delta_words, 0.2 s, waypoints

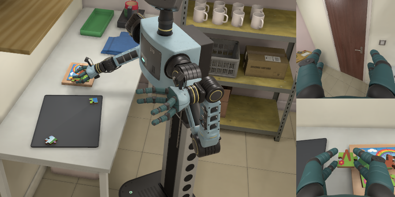R -358 1300 1903, -87 48 9, 10 0 100, 34, tips 19 -25 131, 19 25 131, -19 28 132, -19 -28 132. L 30 753 954, -93 7 -36, -35 12 93, 112, tips 19 66 131, 19 -66 131, -19 -66 131, -19 66 131. Base. Camera 1381, 3 60 80, 100 -4 0

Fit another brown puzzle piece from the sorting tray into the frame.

R right 25 down 3 away 70 cw 3 open 1t500500500i500500500m500488497r500512497 L right 0 tipaway 0 B500500500
